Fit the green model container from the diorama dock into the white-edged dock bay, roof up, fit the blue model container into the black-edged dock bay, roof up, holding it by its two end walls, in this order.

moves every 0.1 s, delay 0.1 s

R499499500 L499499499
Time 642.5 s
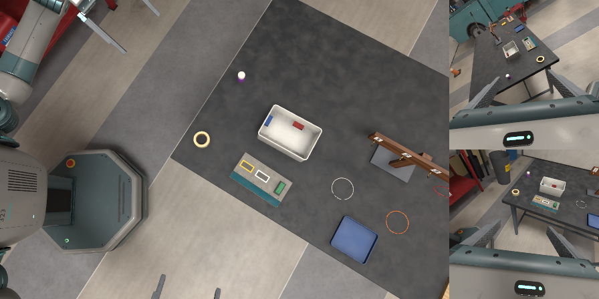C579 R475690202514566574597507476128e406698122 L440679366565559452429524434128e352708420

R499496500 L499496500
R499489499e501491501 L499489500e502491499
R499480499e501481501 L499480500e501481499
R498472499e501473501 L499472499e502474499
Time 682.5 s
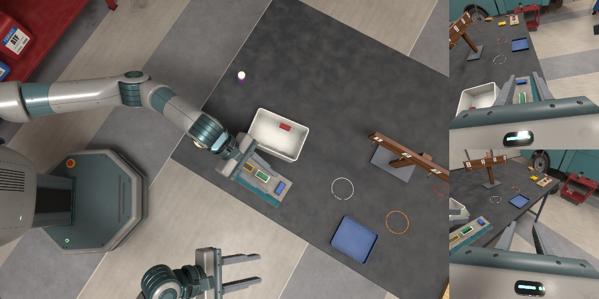C579 R519701210582557502503500400046e417671137 L531717266568558454444500417046e424716342

hold
hold
hold
L500499500
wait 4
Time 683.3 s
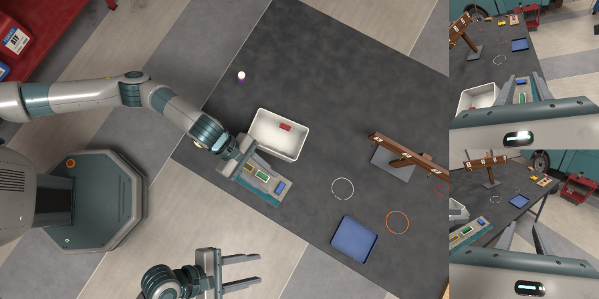C579 R519701209582557502503500400046e417671137 L531717266568558454444500417046e424716342

hold
hold
hold
hold
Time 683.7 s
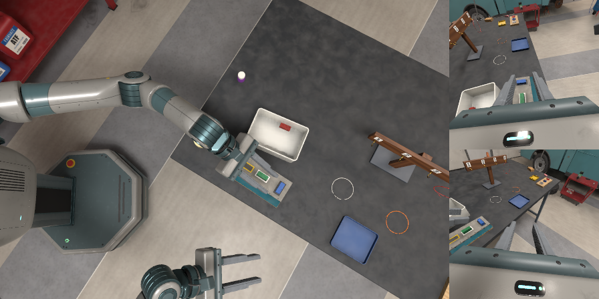C579 R519701209582557502503500400046e417671137 L531717266568558454444500417046e424716342

hold
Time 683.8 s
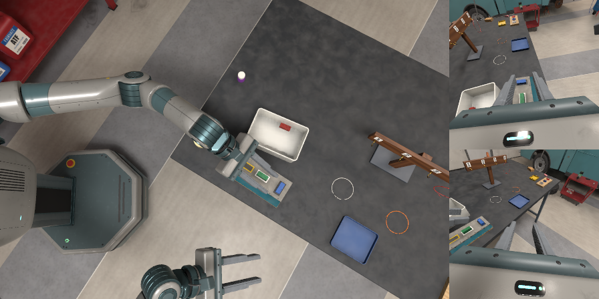C579 R519701209582557502503500400046e417671137 L531717266568558454444500417046e424716342

hold
hold
hold
hold
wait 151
done
